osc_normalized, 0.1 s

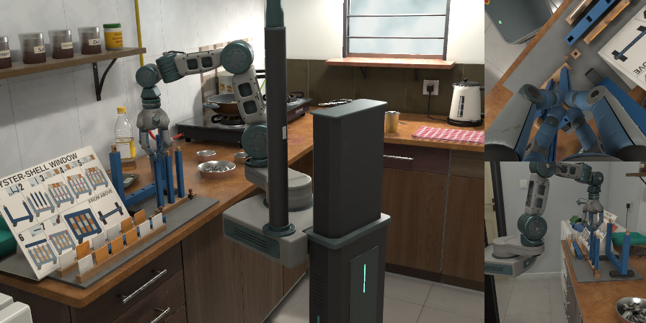R 478 196 1043, 0 0 -100, 94 33 0, 6, tips 0 -12 157, 10 0 157, 0 13 157, -10 0 157. Base. Camera -1015 1099 1548, 73 -62 -30, -66 -75 -4

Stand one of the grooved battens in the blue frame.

[0.009, 0.005, 0.064, 0.000, 0.000, 0.000, 1.00, 0.000, 0.000, 0.000, 0.000, 0.000, 0.000, 0.000, 0.000, 0.000, 0.000, 0.000, 0.000, 0.000, 0.000, 0.000]
